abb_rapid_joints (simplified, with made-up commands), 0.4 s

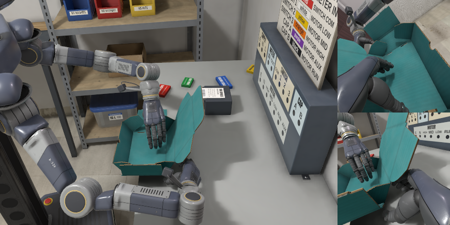R joints 52 57 -44 39 102 -102 -42, 505 -316 832, -37 70 -61, 80 57 18, 62, tips 15 8 124, 21 85 125, 4 85 125, -13 86 121, -28 88 109. L joints 2 69 -68 66 86 -71 -41, 472 -130 845, 0 0 -100, 13 99 0, 96, tips 15 11 123, 21 -104 125, 4 -105 126, -12 -106 122, -28 -103 103. Torso joints 485. Base. Camera 340 -991 1614, 18 77 -61, 96 -26 -4
T_ROB_R: MoveAbsJ [52.0,56.8,-44.4,38.7,102.2,-101.7,-41.9], v10, fine, tool0;
T_ROB_R: g_MoveTo 62.0;
T_ROB_R: Set_thumb [14.6,8.3,124.3];
T_ROB_R: Set_index [21.0,85.2,125.2];
T_ROB_R: Set_middle [3.7,85.4,125.1];
T_ROB_R: Set_ring [-12.6,86.0,121.5];
T_ROB_R: Set_little [-27.8,87.9,109.1];
T_ROB_L: MoveAbsJ [2.2,69.3,-68.4,66.4,85.9,-71.5,-41.4], v10, fine, tool0;
T_ROB_L: g_MoveTo 96.0;
T_ROB_L: Set_thumb [15.2,11.3,123.3];
T_ROB_L: Set_index [20.7,-104.4,124.6];
T_ROB_L: Set_middle [4.0,-105.0,125.6];
T_ROB_L: Set_ring [-12.3,-105.6,121.9];
T_ROB_L: Set_little [-28.1,-103.5,102.8];
Set_torso [485.0];
Set_base [0.0,0.0,0.0];

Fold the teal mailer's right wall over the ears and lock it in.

T_ROB_R: MoveAbsJ [51.9,56.7,-44.4,38.3,102.2,-101.6,-42.2], v10, fine, tool0;
T_ROB_R: g_MoveTo 61.8;
T_ROB_R: Set_index [21.4,84.8,125.2];
T_ROB_R: Set_middle [3.7,85.6,125.1];
T_ROB_R: Set_ring [-12.6,86.1,121.5];
T_ROB_L: MoveAbsJ [6.0,70.1,-69.6,78.1,75.3,-67.8,-15.4], v150, fine, tool0;
T_ROB_L: Set_thumb [15.5,12.1,123.3];
T_ROB_L: Set_index [20.8,-106.0,124.0];
T_ROB_L: Set_middle [4.4,-105.9,125.8];
T_ROB_L: Set_ring [-12.2,-106.5,121.8];
T_ROB_L: Set_little [-28.1,-104.6,102.3];
Set_base [0.0,0.2,0.0];
